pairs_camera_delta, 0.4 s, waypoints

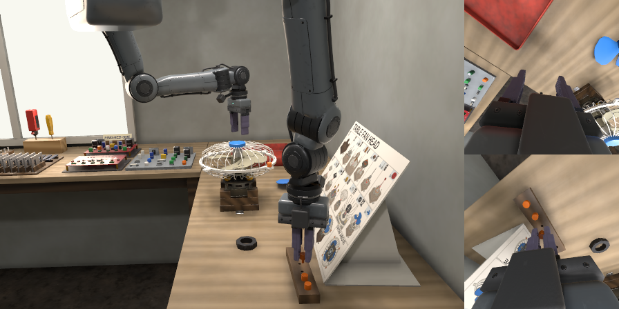R 147 206 793, 3 97 26, -94 -6 34, 12. L 29 -95 1479, 4 96 26, 51 21 -84, 64. Base. Camera 473, -4 -96 -26

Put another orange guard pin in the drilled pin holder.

R: position x=-1 y=+2 z=+1 rotation rx=-0.1 ry=+0.1 rz=+0.0 grip=-12 | L: position x=+0 y=+0 z=+0 | base forward=+0 left=+0 turn_left=+0.0
